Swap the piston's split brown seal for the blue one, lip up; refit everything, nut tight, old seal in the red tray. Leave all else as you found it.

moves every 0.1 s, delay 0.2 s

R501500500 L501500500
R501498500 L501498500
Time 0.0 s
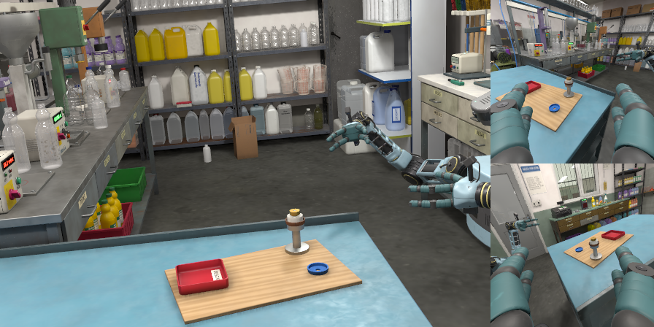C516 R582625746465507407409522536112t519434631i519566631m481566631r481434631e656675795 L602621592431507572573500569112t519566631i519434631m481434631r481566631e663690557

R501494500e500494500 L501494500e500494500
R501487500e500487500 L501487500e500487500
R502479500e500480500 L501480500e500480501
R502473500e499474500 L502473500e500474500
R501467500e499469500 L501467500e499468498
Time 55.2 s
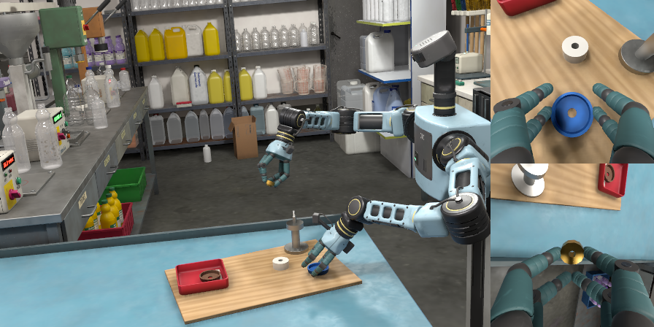C516 R508644708456585470416450480024t518480631i519520631m481506627r481492627e585615778 L533682629440576526539500592052t519535631i519466631m481464631r481536631e613627555

L500457500m500503500
L501444500r500496499
L501436501
L501434506500502500500m500504500
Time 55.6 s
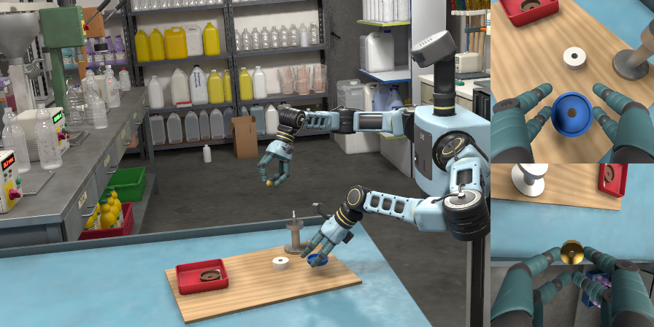C516 R508644708456585470416450480024t518480631i519520631m481506627r481492627e585615778 L533670629440576525539500592052t519535631i519466631m481464631r481536631e613624554

L500435515500505500500
L498447530500510500500r500496500e469497514
L497464547500515500500e458504522
L496481558500518501500
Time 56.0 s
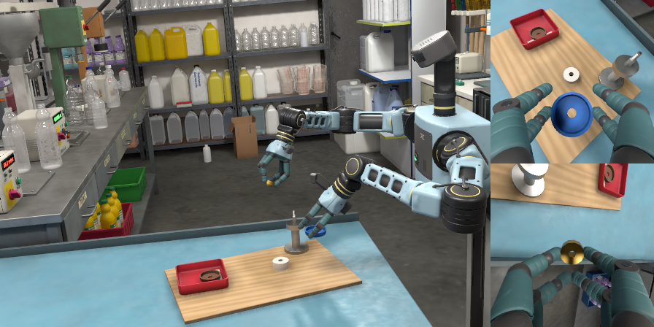C516 R508644708456585470416450480024t518480631i519520631m481506627r481492627e585615778 L533649633441576528543500590052t519535631i519466631m481464631r481536631e608621556

L496492561500519501500m500505500r500495500
L497497554500516501500m500505499
L498498542500513500500
L500500527500508500500m500506499
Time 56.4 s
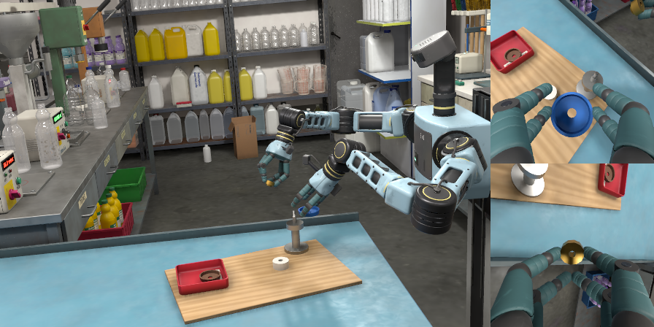C516 R508644708456585470416450480024t518480631i519520631m481506627r481492627e585615778 L530645652448576539560500580052t519535631i519466631m481464631r481536631e593624565

hold
L501499505r500494499
hold
hold
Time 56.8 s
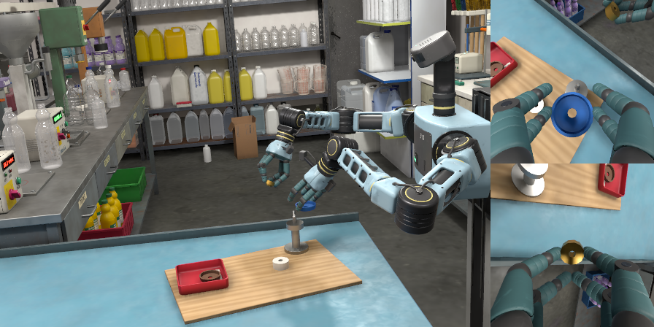C516 R508644708456585470416450480024t518480631i519520631m481506627r481492627e585615778 L530645659451576543566500576052t519535631i519466631m481465631r481536631e589625569

hold
L495500508m500506500
L489499516r500493500
L482499524
L480501528501500501500m500507499
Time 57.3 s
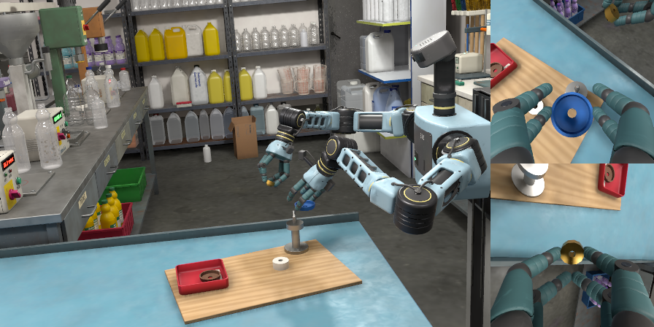C516 R508644708456585470416450480024t518480631i519520631m481506627r481492627e585615778 L528645661451576543566500576052t519535631i519466631m481464631r481536631e587625571

L484505523
L490509515r500493499
L496514507m500507499
L499517503
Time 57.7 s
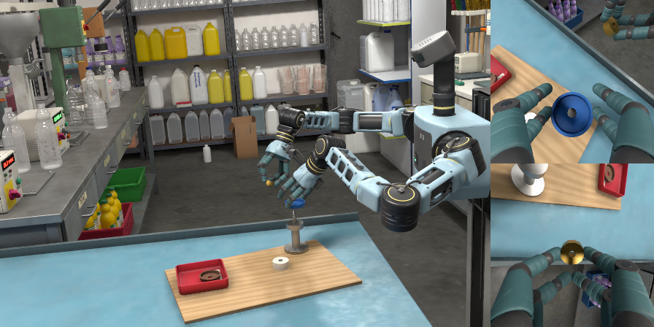C516 R508644708456585470416450480024t518480631i519520631m481506627r481492627e585615778 L522646669450575543566500575053t519535631i519466631m481465631r481535631e581627578

L500520501
L501521500m500508499
L501521499
L502520500r500492499
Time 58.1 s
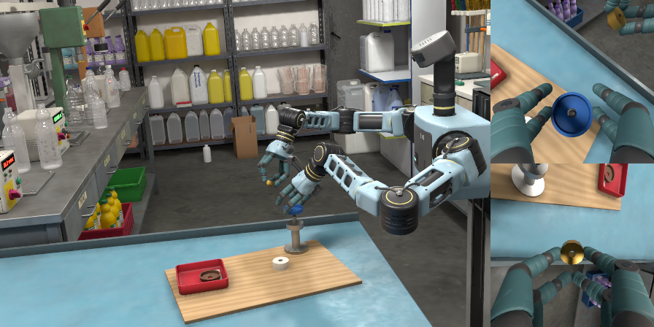C516 R508644708456585470416450480024t518480631i519520631m481506627r481492627e585615778 L522653669450575543566500576053t519535631i519466631m481465631r481535631e582629579

L501516500
L501513500
hold
Lr500491499
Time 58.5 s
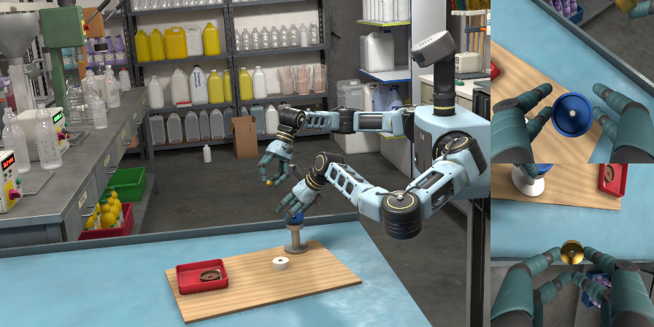C516 R508644708456585470416450480024t518480631i519520631m481506627r481492627e585615778 L522659669450575543566500576053t519535631i519466631m481465631r481536631e583632578

hold
hold
hold
Lt500508499i500491500m500499500r500499499
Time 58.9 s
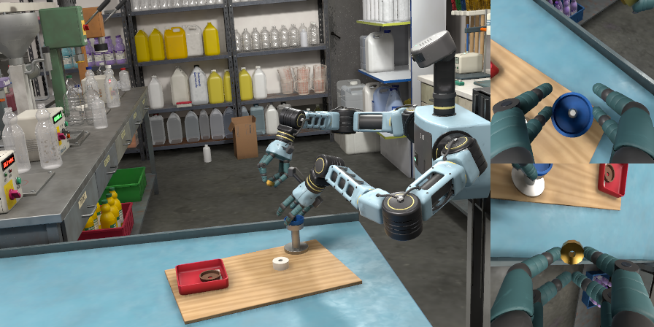C516 R508644708456585470416450480024t518480631i519520631m481506627r481492627e585615778 L522659669450575543566500576053t519535631i519466631m481465631r481536631e583632578

L501500500499501499500t500510500i500490501m500496501r500502500
Li500491500m500494501r500504500
L501499500500500500500m500494500r500505500
Lm500494500r500506500
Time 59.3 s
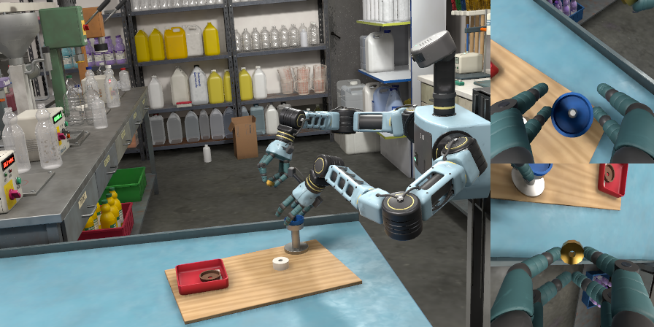C516 R508644708456585470416450480024t518480631i519520631m481506627r481492627e585615778 L522660669451576543566500575069t519543631i519458631m481462632r481537631e583632578

L501498500r500505500
L501491500500500500500r500504500
L501481499
L499468496500499500500
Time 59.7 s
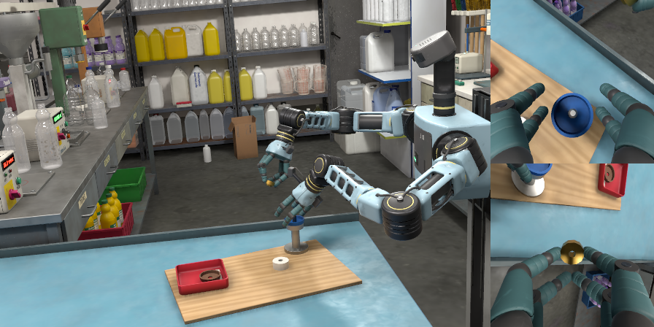C516 R508644708456585470416450480024t518480631i519520631m481506627r481492627e585615778 L522659669451575543566500575072t519544631i519456631m481457632r481543631e583632578

L496460490499498499500t500496500i500504500m500504500r500496500
L488466475499494499500t500497500i500505500r500495500
L480479460499490499500t500496500i500504500m500503499r500496500
L474491449499487498500i500505500m500503500r500496500
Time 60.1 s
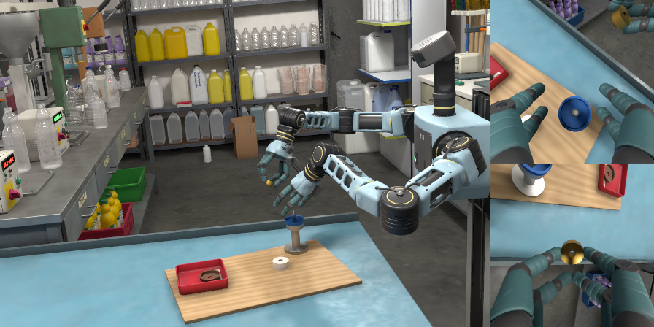C516 R508644708456585470416450480024t518480631i519520631m481506627r481492627e585615778 L520648666450576542564500577068t519542631i519458631m481458632r481542631e582627578

L472499445499486498500t500494499i500510499m500508499r500491499
L473512449499486498500t500499500i500499500m500500499r500501500
L477526456498488499500t500501500i500497500m500499500r500502500
L485542471
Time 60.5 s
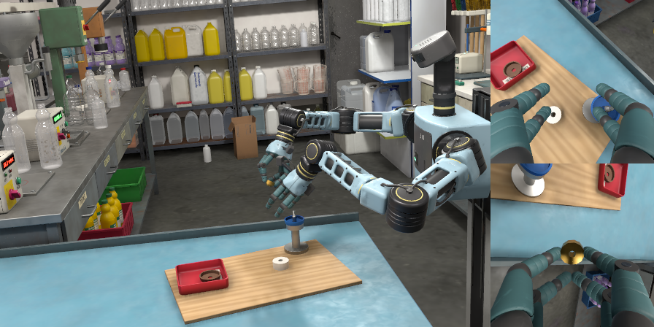C516 R508644708456585470416450480024t518480631i519520631m481506627r481492627e585615778 L511647649446577533552499586057t519538631i519465631m481464631r481536631e586625572

L492553484499496500500
L498557494m500499500
L501554498
L502542500
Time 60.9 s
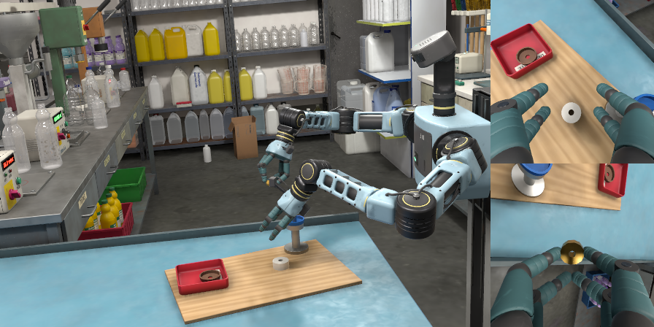C516 R508644708456585470416450480024t518480631i519520631m481506627r481492627e585615778 L507663641445578529546500589064t519540631i519460631m481460631r481539631e589630570

L502530501
L502516501
L501507500
hold
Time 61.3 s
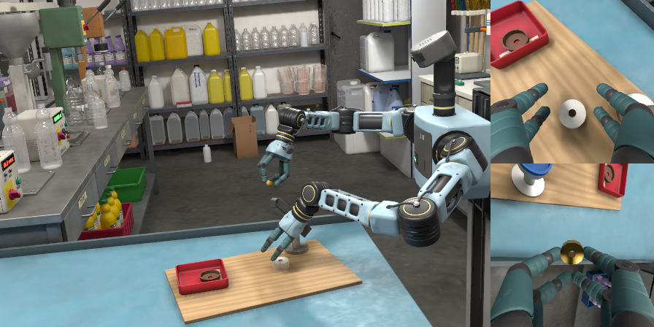C516 R508644708456585470416450480024t518480631i519520631m481506627r481492627e585615778 L507674641445578529546500589064t519540631i519460631m481460631r481539631e591634570

L501500500
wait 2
L502505500t500497500i500505500m500505500r500495500
L502510500500499500500t500490499i500516499m500516499r500484499
L502514500t500490500i500510500m500510500r500490500
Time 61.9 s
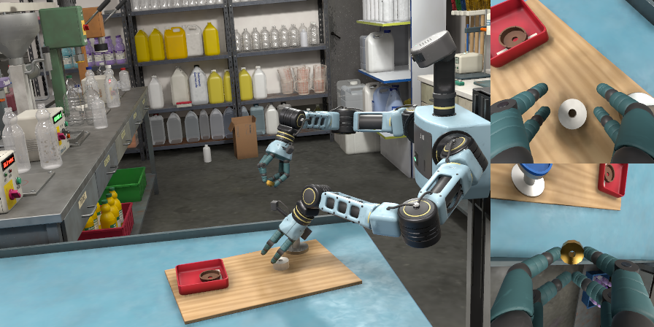C516 R508644708456585470416450480024t518480631i519520631m481506627r481492627e585615778 L507675641445578529546500589064t519540631i519460631m481460631r481539631e591634570

L502513500t500492499i500511499m500511499r500489499
L502510500t500483496i500524493m500523493r500477493
Lt500497499i500505499m500505499r500495499
Lt500502501i500495501m500499500r500501500
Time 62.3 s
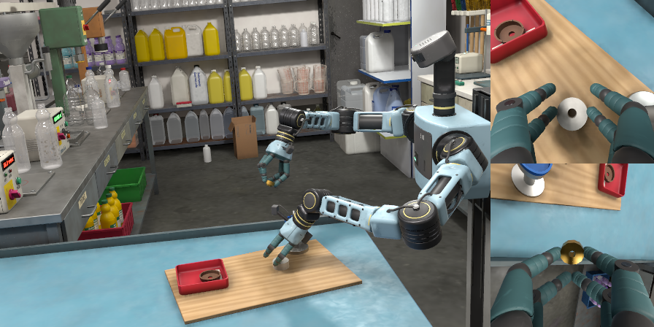C516 R508644708456585470416450480024t518480631i519520631m481506627r481492627e585615778 L507679641444578528545500589040t519529630i519473630m481472631r481528631e592636571

Lm500499501r500501501
Li500492502r500501501
Lm500501501
Lm500502500
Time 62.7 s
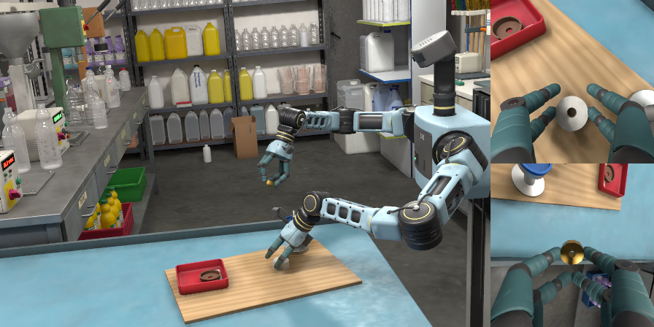C516 R508644708456585470416450480024t518480631i519520631m481506627r481492627e585616778 L507681641445578528545500589038t519528631i519474630m481470631r481529631e592636571

Lm500502500r500499500
L501494500
L501486500m500502500
L501472500
L501458500
